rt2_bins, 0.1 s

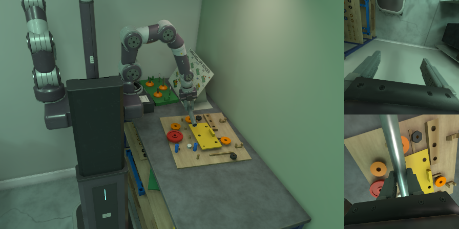R 56 -533 153, -1 -19 -98, -18 -97 18, 26. L 386 208 367, 0 0 -100, 0 100 0, 94. Base. Camera -1200 84 1082, 75 -31 -58, -33 -94 8

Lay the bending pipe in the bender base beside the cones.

0 145 138 127 130 127 135 255 128 128 128 128 128 128 0 128 128 128
